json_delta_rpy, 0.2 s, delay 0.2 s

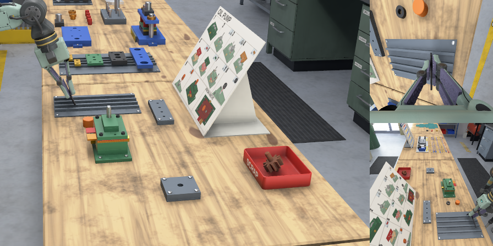R 594 302 64, 34 -6 -94, -93 10 -35, 4. Base. Camera 388 -1304 668, 31 86 -40, 95 -32 4

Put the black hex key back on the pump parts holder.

{"arm": {"position": {"x": -2.8, "y": 0.7, "z": -1.7}, "rotation": {"roll": 0.4, "pitch": 4.7, "yaw": -0.3}, "grip": 0.00}}
